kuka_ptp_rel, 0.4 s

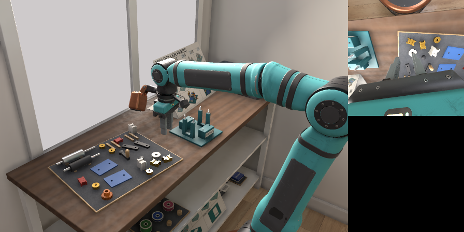R joints 19 -17 119 -1 79 -14, 450 -136 135, -1 -1 -100, 9 100 -1, 33. Camera 32 795 740, 34 -81 -47, -92 -39 2

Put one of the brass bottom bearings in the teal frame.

PTP_REL {A1 -6.46, A2 0.75, A3 3.66, A4 -0.10, A5 -4.37, A6 7.48}
